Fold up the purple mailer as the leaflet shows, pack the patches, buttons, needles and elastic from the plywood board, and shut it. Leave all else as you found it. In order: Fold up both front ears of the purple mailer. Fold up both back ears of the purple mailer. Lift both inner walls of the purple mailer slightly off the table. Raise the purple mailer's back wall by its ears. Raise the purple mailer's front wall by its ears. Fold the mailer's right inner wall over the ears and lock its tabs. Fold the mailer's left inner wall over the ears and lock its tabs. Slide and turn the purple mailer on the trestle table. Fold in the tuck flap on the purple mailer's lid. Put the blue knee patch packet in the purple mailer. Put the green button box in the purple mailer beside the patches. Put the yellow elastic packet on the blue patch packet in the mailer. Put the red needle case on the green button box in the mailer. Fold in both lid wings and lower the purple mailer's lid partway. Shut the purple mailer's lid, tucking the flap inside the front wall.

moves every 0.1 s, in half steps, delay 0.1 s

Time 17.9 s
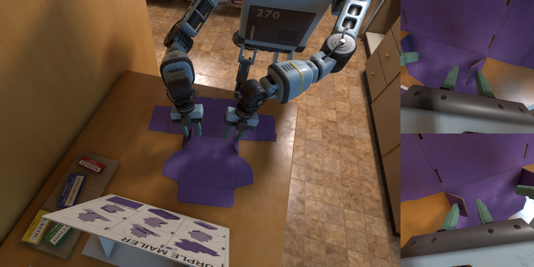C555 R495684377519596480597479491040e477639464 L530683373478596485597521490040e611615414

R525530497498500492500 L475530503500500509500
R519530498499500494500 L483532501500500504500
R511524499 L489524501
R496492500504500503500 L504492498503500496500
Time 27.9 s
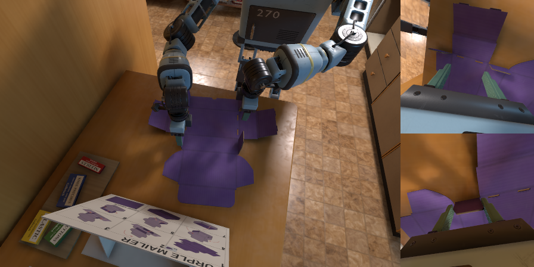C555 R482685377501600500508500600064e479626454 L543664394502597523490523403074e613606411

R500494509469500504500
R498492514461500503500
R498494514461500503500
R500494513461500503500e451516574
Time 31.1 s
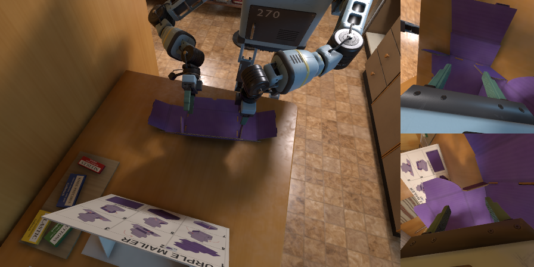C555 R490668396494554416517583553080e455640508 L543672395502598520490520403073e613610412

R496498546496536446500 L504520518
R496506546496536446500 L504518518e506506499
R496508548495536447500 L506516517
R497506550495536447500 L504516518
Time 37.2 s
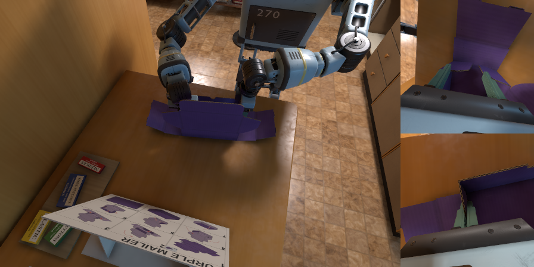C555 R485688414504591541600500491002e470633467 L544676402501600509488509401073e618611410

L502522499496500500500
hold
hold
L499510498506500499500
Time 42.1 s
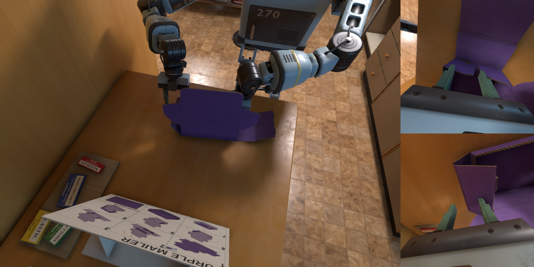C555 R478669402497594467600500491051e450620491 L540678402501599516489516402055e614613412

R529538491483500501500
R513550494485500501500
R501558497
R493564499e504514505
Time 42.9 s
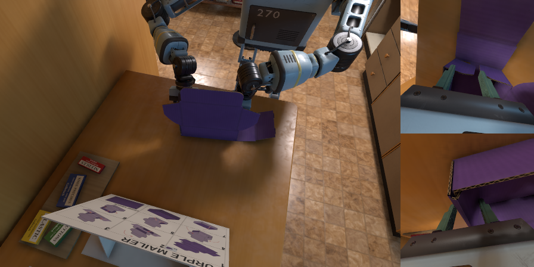C555 R484688400496588453600499490052e452628495 L541678402501599516489516402055e614613412

hold
R497502499
hold
hold
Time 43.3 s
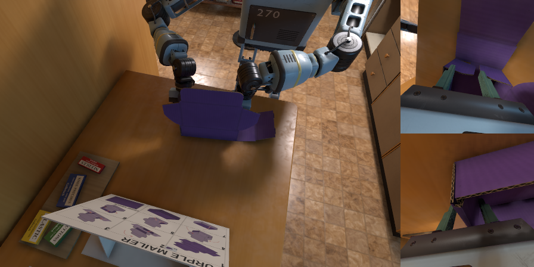C555 R483689401496588453600499490052e452628495 L541678402501599516489516402055e614613412

hold
R497502499500500500460
R499502498500500500460
R499502498500500500460
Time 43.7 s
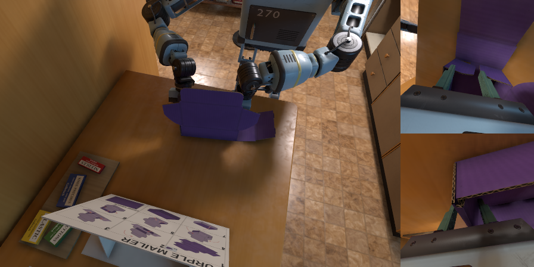C555 R483689401496588453600499490041e452628495 L541678402501599516489516402055e614612412

hold
hold
L502518499
R497500499
R497500499500500500497
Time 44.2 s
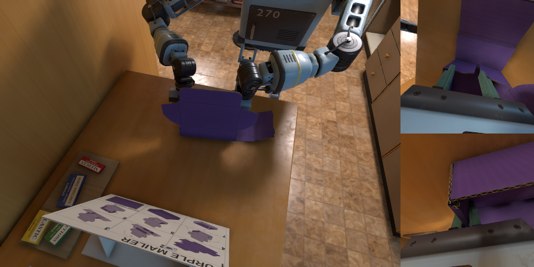C555 R483689401496588453600500490009e452628495 L540678402501599516489516402056e614612412

R497498499
hold
R499502498
R499514498
R499524498
R497532499
R497540499
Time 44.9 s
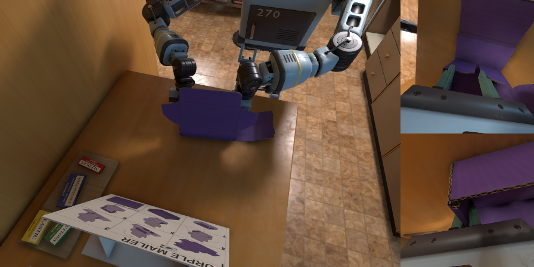C555 R483689401495588453599500490009e452629495 L541678402501599516489516402056e614612412

R497544499502498499506
R497548499
R498546501
R497542499
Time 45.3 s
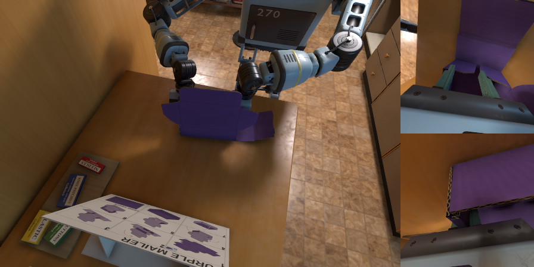C555 R483692400495588452599500490010e453630495 L541678402501599516489516402055e614613412

hold
R497534499
R497526499
R499522498
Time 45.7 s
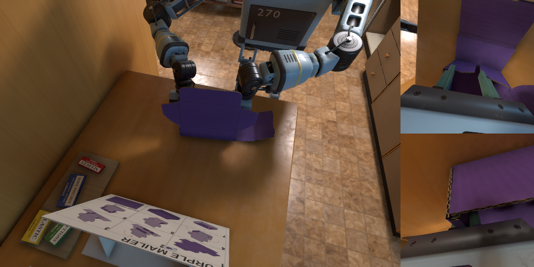C555 R483692401496588453599499490009e453630494 L541678402501599516489516402055e614613412

hold
hold
L500494500499500498497
L502470499497498499500
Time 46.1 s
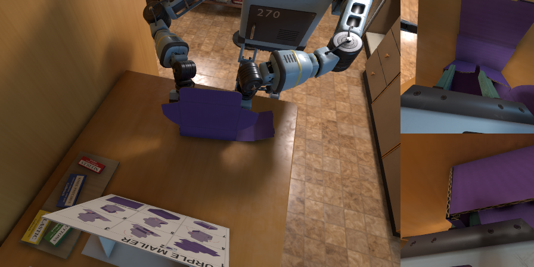C555 R483692401496588453599500490009e453630495 L541678402501599516489516402055e614613412

L507460492493480499500
L522468485488458497500
L531484481485442496500e543478479
L536496478486434498500e544482481
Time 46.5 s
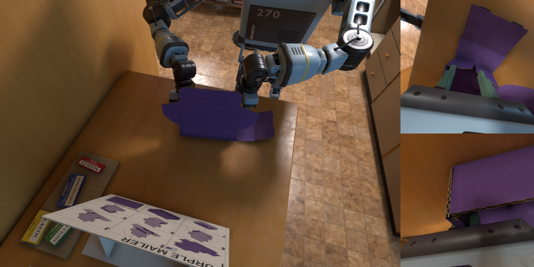C555 R483692401496588453599499490009e453630495 L544670401500600509510509401052e618609409

L545500478488432499500
L558502481491432500500
L575508482496430502500
L588512480500430504500
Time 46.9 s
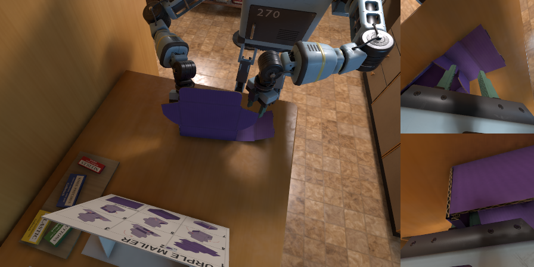C555 R483692401496588453599499490009e453630495 L556670397498600500558501419052e631607405

L593512482501430506500e607506493
L593512482502430508500e606504500
L594512479503430507500e608506508
L591518481503434507500
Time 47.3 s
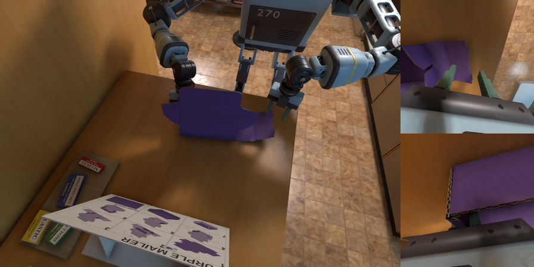C555 R483692401496588453599499490009e453630495 L577672393493600497591506459052e653608404

L563544488503452510500
L530570492503474512500
L507576497503490512500
L496566497500498509500
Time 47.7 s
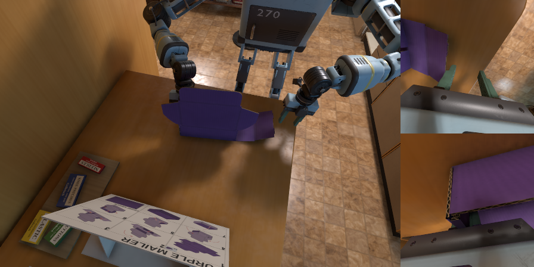C555 R483692401496588454600500490009e453630495 L589683391486599497598514489052e670614408

L476538500498500505500e485518501
L459506502496500502500e467502491
L450484502494500501500e462494489
L451476504495498503500
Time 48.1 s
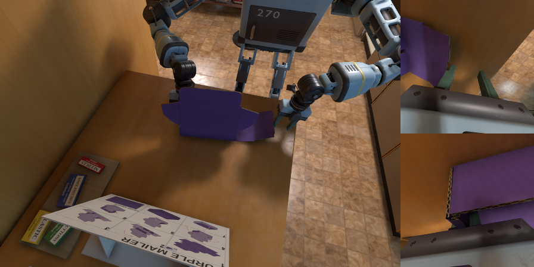C555 R483692401496588454600500490009e453630495 L583689392482598494598517489051e667619408

L446484504496500506500
R499522498 L442498503495500507500
L443504505495498503500
L447500505492498497500
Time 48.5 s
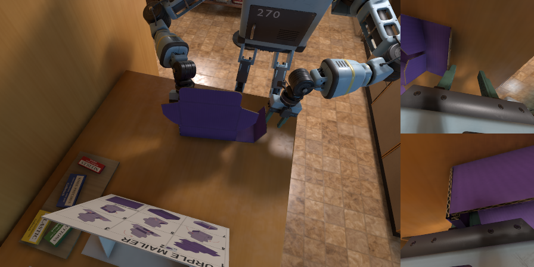C555 R483692401496588454599500490009e453630495 L572685392478597490597521489051e660619407

L453484503489500487500
L453464503489500481500e426468489
L448448503487500477500e416458491
L450450502486500476500e411456498
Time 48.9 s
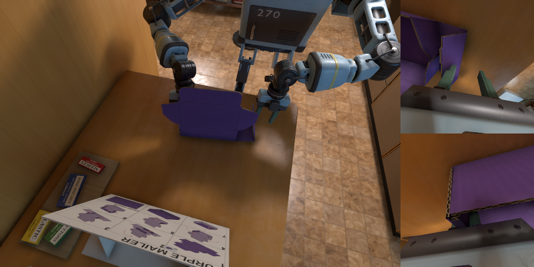C555 R483692401496588454599500490009e453630495 L562679393487598483599511489052e647616405

L443458501488500484500
L434468501488500493500
L430480502485500501500
L430490502481500502500
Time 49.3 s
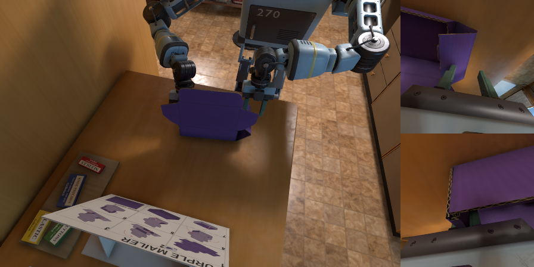C555 R483692401496589454599499490009e453630495 L550670394497596473599500489052e629609406

L436504502479500503500
L446518499478500504500e450502520
L465536497481500502500e461510516
L482550495485500501500
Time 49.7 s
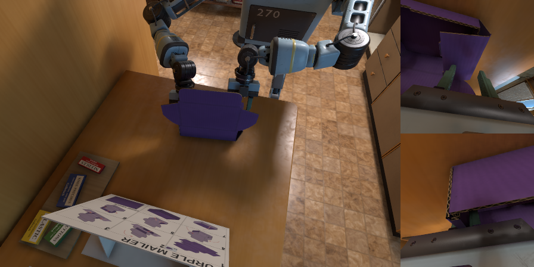C555 R483692401496589454599500490009e453630494 L537672395495591458599500489052e616609410

L497560495
L505560496
L509566496500500500500
L509560496
